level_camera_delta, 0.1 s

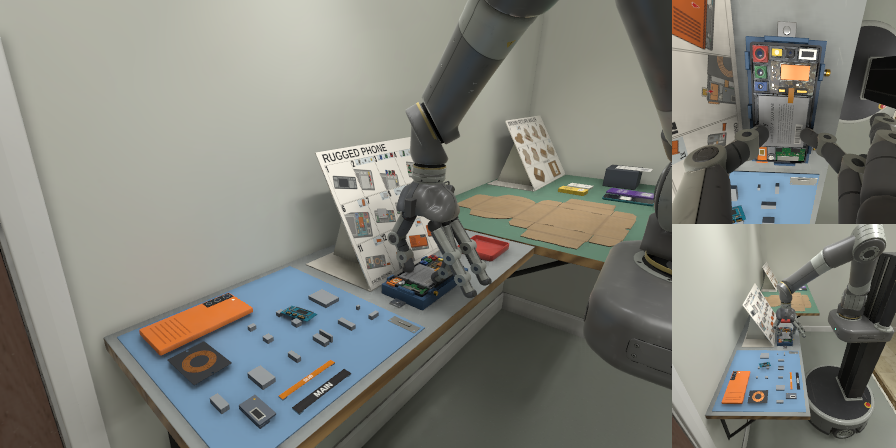R 168 332 689, 0 100 0, 72 0 -69, 41, tips 0 -32 176, 30 113 167, 0 32 178, -30 112 167. Base. Camera 1183, 0 33 94, 100 1 0

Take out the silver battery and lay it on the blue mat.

R499497500500500500485t500506498i500494504m500490497r500496503 B500500500
